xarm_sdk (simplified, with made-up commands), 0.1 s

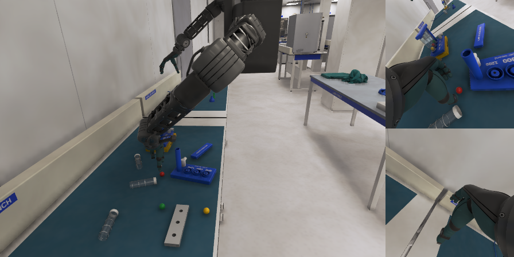R 505 -427 327, 0 0 -100, 100 0 0, 96, tips 15 -12 123, 21 106 124, 4 106 125, -13 107 122. L 383 331 62, 1 0 -100, -24 97 0, 51, tips 15 -14 124, 23 -79 125, 6 -80 125, -10 -40 67. Base. Camera 98 1121 555, 16 -91 -38, -99 -15 -5
right.set_servo_cartesian([505.1, -427.3, 327.4, 179.9, 0.1, 90.0])
right.set_gripper_position(850)
right.move_thumb(14.9, -12.0, 123.1)
right.move_index(21.1, 105.6, 124.2)
right.move_middle(3.9, 106.3, 125.3)
right.move_ring(-12.6, 106.7, 121.6)
left.set_servo_cartesian([383.0, 331.3, 62.4, -179.8, 0.4, -165.9])
left.set_gripper_position(447)
left.move_thumb(15.1, -14.2, 124.2)
left.move_index(23.4, -79.4, 125.1)
left.move_middle(6.4, -79.9, 125.4)
left.move_ring(-10.0, -40.3, 66.6)
base.move(0.0, 0.0, 0.0)

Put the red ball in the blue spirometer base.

right.set_servo_cartesian([505.0, -427.3, 327.3, 179.9, 0.0, 90.0])
left.set_servo_cartesian([382.6, 331.5, 54.9, -179.8, 0.4, -166.1])
left.set_gripper_position(358)
left.move_thumb(15.1, -20.2, 124.2)
left.move_index(23.4, -74.4, 125.1)
left.move_middle(6.5, -74.9, 125.5)
left.move_ring(-10.0, -40.3, 66.7)
base.move(0.0, -0.2, 0.0)
